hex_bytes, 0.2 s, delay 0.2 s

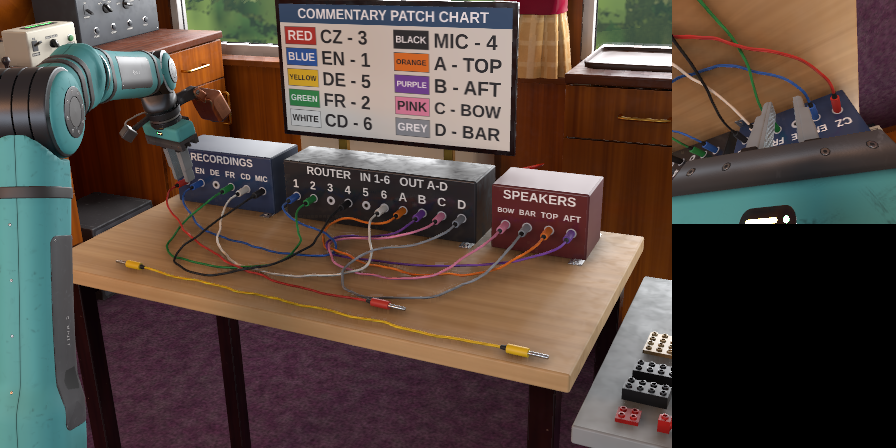R -345 546 1722, 14 97 17, -76 -1 65, 24. Camera 648, -2 36 93, 100 5 0

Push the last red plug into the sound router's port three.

7DC5A480A85C7FF98EC72
